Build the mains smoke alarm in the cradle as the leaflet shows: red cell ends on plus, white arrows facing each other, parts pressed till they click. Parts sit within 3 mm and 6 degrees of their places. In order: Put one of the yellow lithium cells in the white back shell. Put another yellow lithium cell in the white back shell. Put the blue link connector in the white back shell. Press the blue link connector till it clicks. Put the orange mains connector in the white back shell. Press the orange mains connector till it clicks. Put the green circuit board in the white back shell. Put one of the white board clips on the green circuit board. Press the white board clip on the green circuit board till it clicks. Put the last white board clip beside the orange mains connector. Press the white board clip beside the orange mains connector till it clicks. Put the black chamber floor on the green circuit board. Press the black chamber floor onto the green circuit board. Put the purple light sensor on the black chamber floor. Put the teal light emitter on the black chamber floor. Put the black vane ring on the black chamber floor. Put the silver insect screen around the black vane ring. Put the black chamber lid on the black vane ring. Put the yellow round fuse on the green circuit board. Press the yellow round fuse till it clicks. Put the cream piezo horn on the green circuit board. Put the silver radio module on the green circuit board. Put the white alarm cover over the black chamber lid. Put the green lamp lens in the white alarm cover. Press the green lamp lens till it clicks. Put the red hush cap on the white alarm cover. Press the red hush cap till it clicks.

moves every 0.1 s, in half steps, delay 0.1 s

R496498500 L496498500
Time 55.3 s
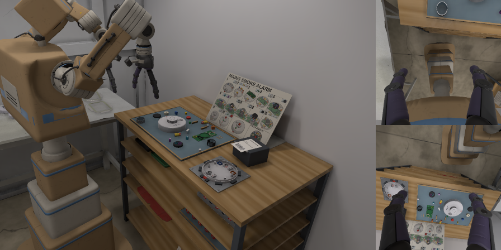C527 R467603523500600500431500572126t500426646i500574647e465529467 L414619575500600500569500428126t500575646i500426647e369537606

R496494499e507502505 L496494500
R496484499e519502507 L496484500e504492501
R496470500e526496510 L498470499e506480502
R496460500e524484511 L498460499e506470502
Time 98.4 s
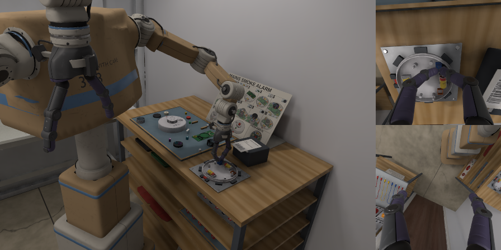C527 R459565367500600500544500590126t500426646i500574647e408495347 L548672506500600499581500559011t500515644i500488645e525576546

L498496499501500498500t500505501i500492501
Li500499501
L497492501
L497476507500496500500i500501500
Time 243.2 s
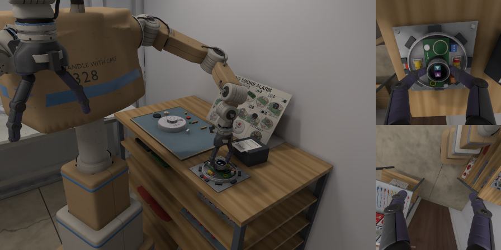C527 R443565373500600500556500583126t500426646i500574647e390496359 L547669492500600500582499558051t500534646i500467646e535573537

Lt500505500
hold
hold
L497490501
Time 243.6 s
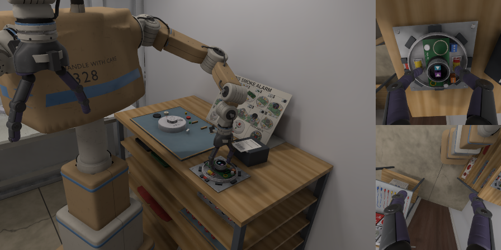C527 R443565373500600500556500583126t500426646i500574647e390496359 L547669492501600500582499558066t500542646i500459646e535573537

L497466501
L499448502
L499462502
hold
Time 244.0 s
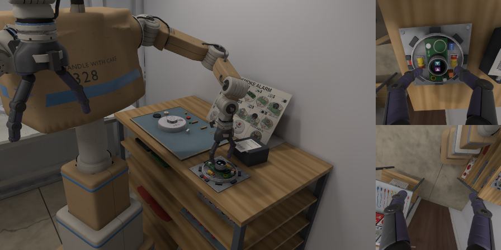C527 R443565373500600500556500583126t500426646i500574647e390496359 L547662492501600500582499558066t500542646i500459646e536570539

L498496499
L498496499
hold
B499502502
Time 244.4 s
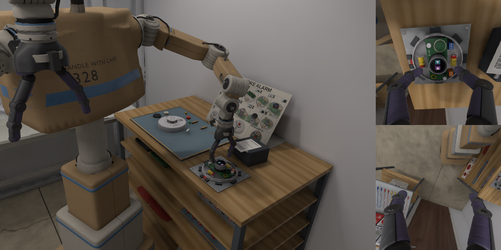C527 R443565373500600500556500583126t500426646i500574647e390496359 L547661492500600500582499558066t500542646i500459646e536570539

B498504504
hold
hold
hold
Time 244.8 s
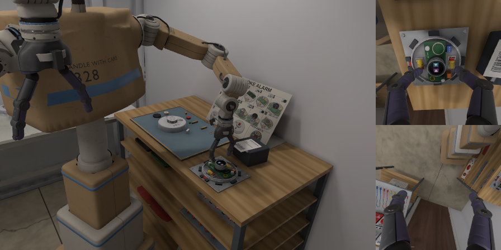C527 R444565375500600500555500583126t500426646i500574647e391496360 L547661494500600500581500558066t500542646i500459646e535570541

hold
hold
hold
hold
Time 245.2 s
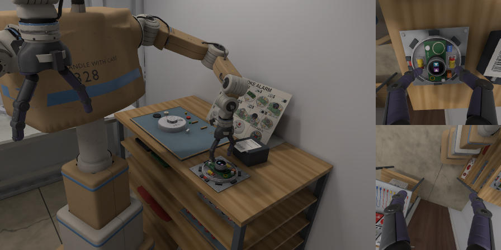C527 R444565374500600500555500583126t500426646i500574647e391496360 L547661494501600500581499558066t500542646i500459646e535570541

L489484530500502500500e502482524
L479472561500504500500e498470555
L470478591500506500500e486470589
L461488614500506500500
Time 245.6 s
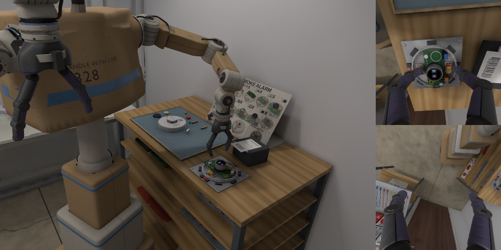C527 R444565374500600500555500583126t500426646i500574647e391496360 L544658505501600500583499556066t500542646i500459646e534565552

L455496620499506502500
L452500621499506502500
L448500619499506502500
L445500616499506502500
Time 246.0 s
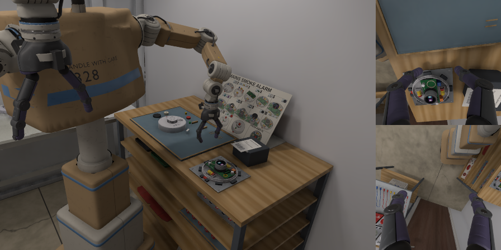C527 R444565374500600500556500583126t500426646i500574647e391496360 L533658532501600500585500552066t500542646i500459646e523558576

L443500615502506501500
L442500613500506500500
L436500613500506500500
L435500610500506500500
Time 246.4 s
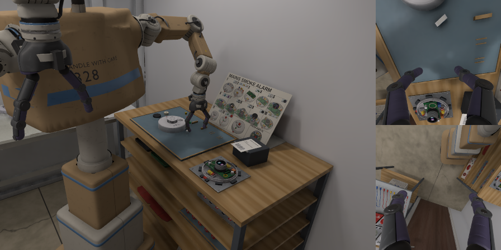C527 R444565374500600500556500583126t500426646i500574647e391496360 L522658554500600500587500549066t500542646i500459646e511550588

L434500607500506500500
L430500606499506502500
L426500605498506499500e452458518
L422500605498506499500
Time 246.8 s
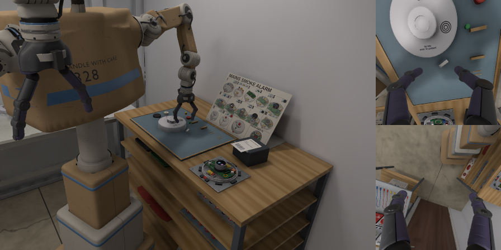C527 R444565374500600500555500583126t500426646i500574647e392496360 L506659580500600500590500544066t500542646i500459646e496536596

L421500601498506499500
L423498597500506500500
L439498571501506498500
L456498548e490504505
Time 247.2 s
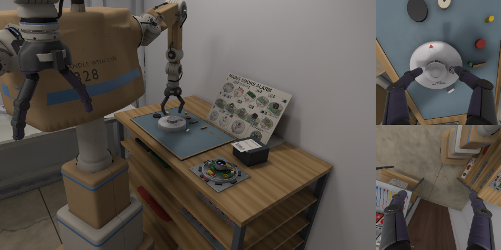C527 R444565374500600500555500583126t500426646i500574647e392496360 L490660600500600500592500540066t500542646i500459646e493533597

L465500536500502500500e490506505
L467500537500502500500e497510503
L469500537e538526489
L460504545503504499500e571558476
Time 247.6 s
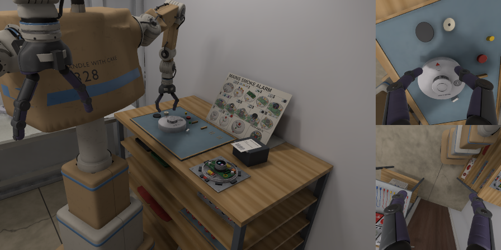C527 R444565374500600500556500583126t500426646i500574647e392496360 L484660608500600500592500538066t500542646i500459646e495536597

L447512550502504501500
L441516555500504500500
L449526545
L462538528499502497500e477584498
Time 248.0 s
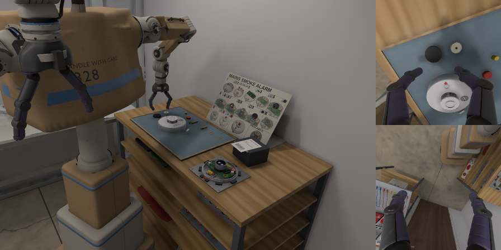C527 R444565374500600500555500583126t500426646i500574647e392496360 L473664619499600500594501535066t500542646i500459646e503558592

L477534515
L489514507
hold
hold
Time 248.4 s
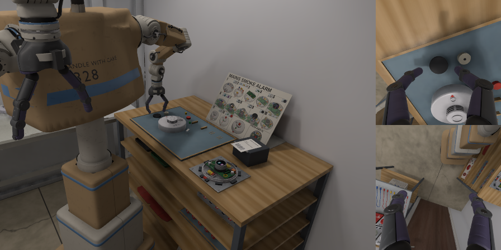C527 R444565374500600500556500583126t500426646i500574647e392496360 L470669621500600499594500535066t500542646i500459646e500564592

L500500500t500499500i500501500
L498514499t500495500i500505500
L499526497503500499500
L499528497t500495500i500505500e492514499
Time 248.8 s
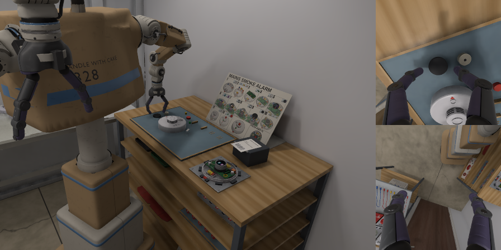C527 R444565374500600500555500583126t500426646i500574647e392496360 L470672621500600500594500535059t500538646i500462646e499567592

L498522499t500495500i500505500e491510501
L496510499t500495500i500505500
Lt500495500i500505500
L500498500500500500500t500495500i500505501
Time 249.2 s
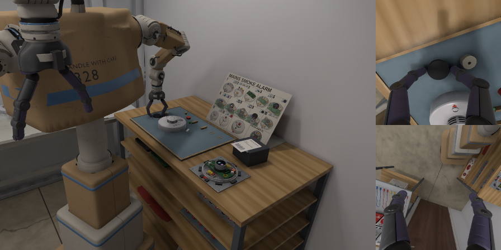C527 R444565374500600500556500583126t500426646i500574647e392496360 L470675621500600501594500535048t500532646i500467646e498568592

Lt500494500
Lt500494500i500505500
L498500499t500497499i500507499
Lt500492497i500516496
Lt500486495i500524493
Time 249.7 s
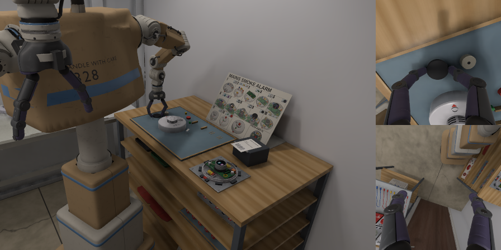C527 R444565374500600500555500583126t500426646i500574647e392496360 L470675621500600500594500535044t500529646i500469647e498568592

L498494499t500485495i500524492
L498468499t500484496i500524493
L501440496e514442509
L523434474e526414505
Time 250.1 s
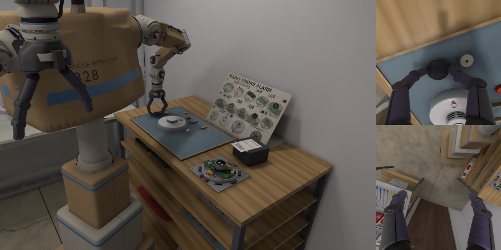C527 R444565375500600500555500583126t500426646i500574647e392496360 L471669621500600501594500535041t500528646i500470646e500562593

L547442449
L567460425
L580476408
L582486401
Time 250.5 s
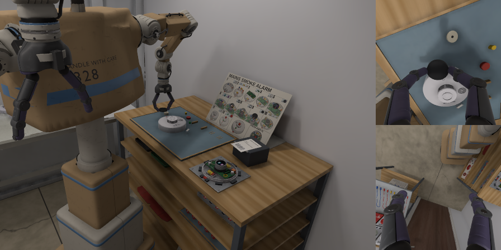C527 R444565374500600500556500583126t500426646i500574647e392496360 L485661606501600501594499535041t500528646i500470646e506541592

L581492400
L577494399
L575494398
L571494397
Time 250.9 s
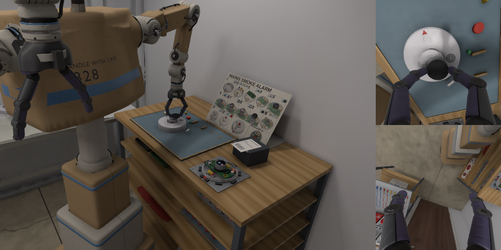C527 R444565374500600500555500583126t500426646i500574647e392496360 L500660587500600501594499535041t500528646i500470646e507534590

L571494392
L566494394
L565494390500502500500
L561494390
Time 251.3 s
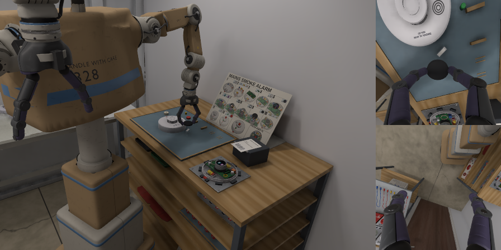C527 R444565374500600500555500583126t500426646i500574647e392496360 L518659561500600500594500535041t500528646i500470646e509541589

L560494388500500500500
L554494390
L551494387
L548496384e551594417
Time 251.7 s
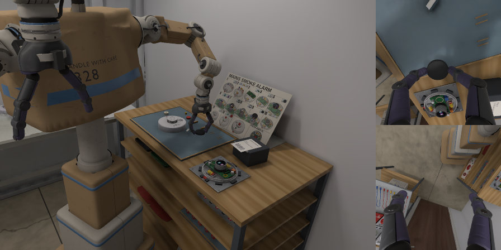C527 R444565374500600500555500583126t500426646i500574647e392496360 L531658537500600499594500535041t500528646i500470646e516563581

L545496380e562566397
L543496380e564536387
L542496379e562512380
L537500379e556496376
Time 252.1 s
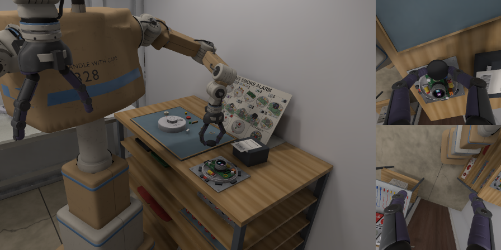C527 R444565374500600500555500583126t500426646i500574647e391496360 L540658514500600500594501535041t500528646i500470646e526572565

L534506389e543488381
L523516421e525490411
L511524453e512498440
L503518482e504500474
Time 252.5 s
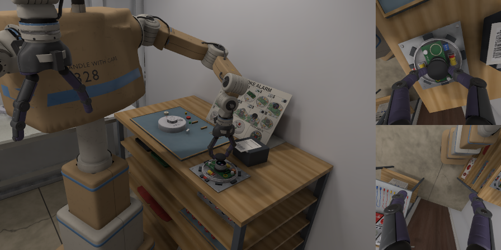C527 R444566374500600500555500583126t500426646i500574647e391496360 L547662492500600501594500535041t500528646i500470646e536570539

L500504496e499502491
hold
hold
hold
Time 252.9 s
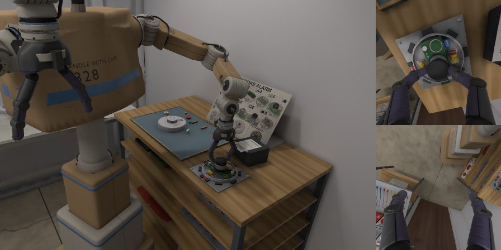C527 R444565374500600500555500583126t500426646i500574647e391496360 L547663492500600500594500535041t500528646i500470646e536570538

L499500504
L500502506
L500506504
L499508502
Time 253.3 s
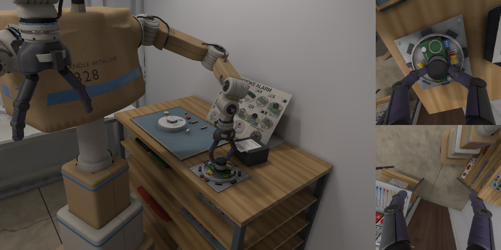C527 R444565374500600500555500583126t500426646i500574647e391496360 L547664492500600500594500535041t500528646i500470646e535571538

L497508501
L497508501
L497510501
L497496501
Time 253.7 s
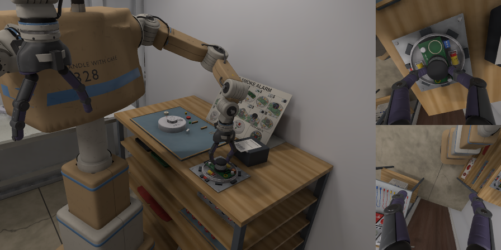C527 R444565374500600500555500583126t500426646i500574647e391496360 L547666492500600500594500535041t500528646i500470646e535572538

hold
hold
hold
hold
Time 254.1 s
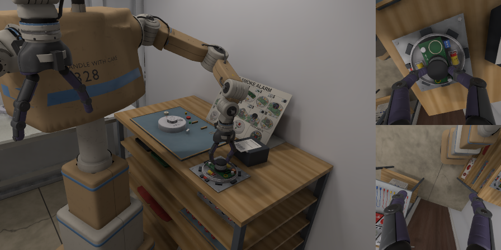C527 R444565374500600500555500583126t500426646i500574647e391496360 L547665492500600500594500535041t500528646i500470646e535571538

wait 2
Lt500487496i500519495
Lt500495499i500508499
Lt500501500i500499500
Lt500503500i500497500
Lt500504500i500496500
hold
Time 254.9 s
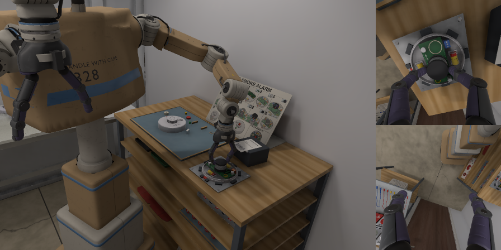C527 R444565374500600500555500583126t500426646i500574647e391496360 L547665492500600500594500535047t500530646i500467647e535571538

Lt500504500i500499500
hold
L497496501
L497480501
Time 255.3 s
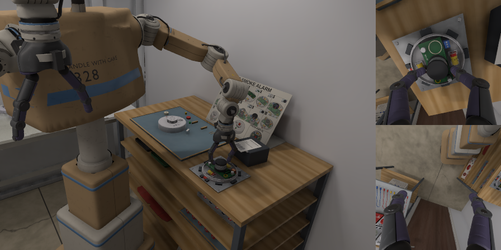C527 R444565374500600500555500583126t500426646i500574647e391496360 L547665492500600500594500535052t500534646i500466647e535571538

L497462501
L497468501e506482502
Le503490497
hold
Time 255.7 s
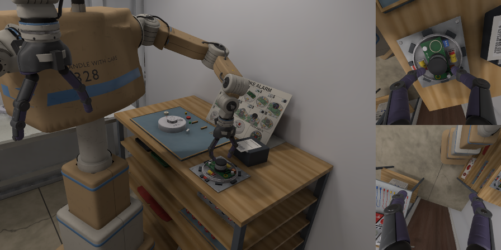C527 R444565374500600500555500583126t500426646i500574647e391496360 L547660492500600500594500535053t500535646i500466647e536569539

hold
L492484527t500495500i500505500
L484474558t500498500i500502500e500468558
L476478591t500489498i500516497e492462584
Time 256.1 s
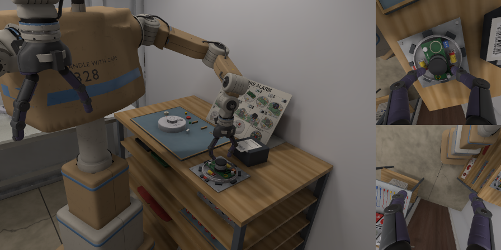C527 R444566374500600500555500583126t500426646i500574647e391496360 L546658496500600500594500535048t500532646i500468647e536565545

L471490611t500495500i500505500
L468498623t500495500i500504500
L469504621t500493499i500510498
L470504619t500478492i500532487
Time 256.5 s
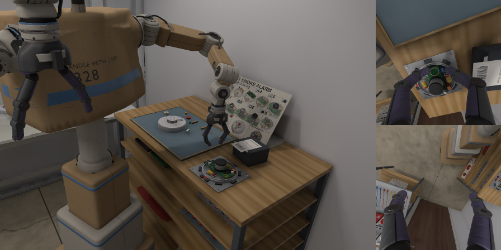C527 R444565374500600500556500583126t500426646i500574647e391496360 L541657517501600500594499535035t500526646i500475646e531561562

L470502619t500494499i500508499
L467502620t500508503i500489504
L467504622
L469504621
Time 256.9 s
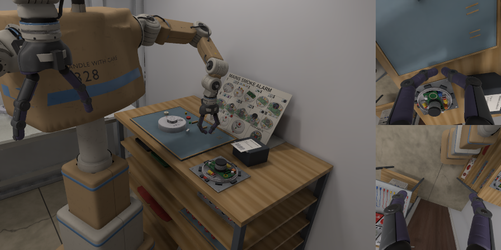C527 R444565374500600500556500583126t500426646i500574647e391496360 L534658546500600500594500535020t500520645i500484645e514552585

L470502619
L467502622
L468504618
L468504618498500499500
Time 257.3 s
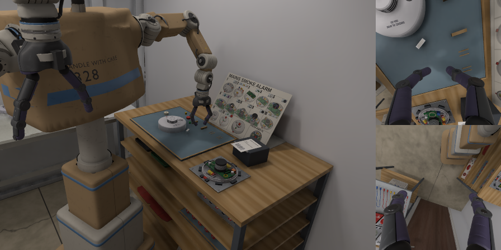C527 R444565374500600500555500583126t500426646i500574647e392496360 L527660572500600500594500535031t500524646i500477646e503543593

L468502618
L468502618
L468502623
L468504623
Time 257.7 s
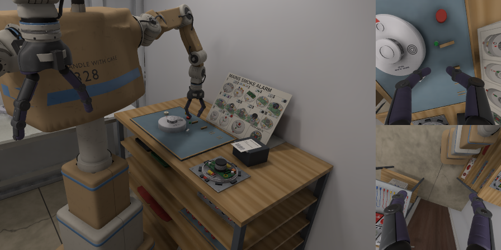C527 R444565374500600500555500583126t500426646i500574647e392496360 L521661598500600499594500534031t500524646i500477646e498539595

L469504615e499516502
L471506598
L479508578503498499500
L483508566e534546485
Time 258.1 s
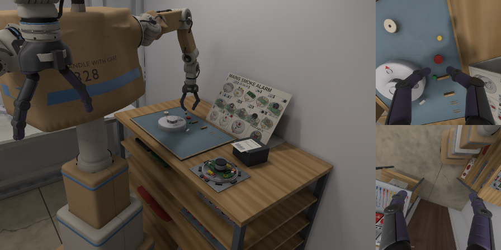C527 R444565374500600500555500583126t500426646i500574647e392496360 L515663621500600499594500534031t500524646i500477646e500544595

L489510562503500497500
L491520546
L488526519498500499500
L483518500
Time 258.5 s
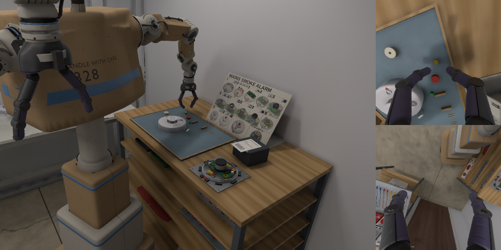C527 R444565374500600500556500583126t500426646i500574647e392496360 L513667633500600501594500534031t500524646i500477646e505561590

hold
L496498499
hold
hold
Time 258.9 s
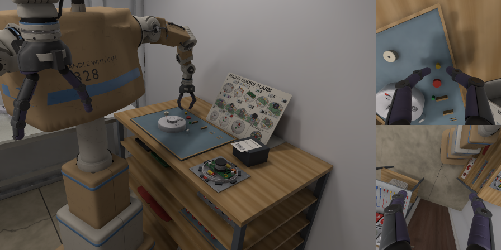C527 R444565374500600500555500583126t500426646i500574647e392496360 L512668633500600500594500534031t500524646i500477646e505563590

L498512495t500494500i500505500
L497526492
L498530493t500494500i500505500
L499522497t500494500i500505500
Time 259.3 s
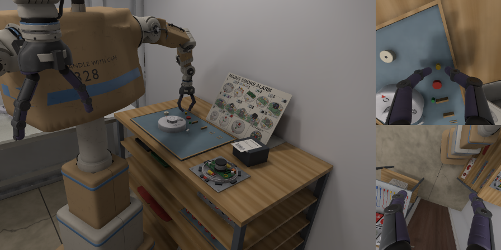C527 R444565374500600500555500583126t500426646i500574647e392496360 L512672632500600500594500534022t500519646i500481646e503568589

L497510501t500494500i500505500
Lt500494500i500505500
Lt500494500i500505500
Lt500494500i500505500
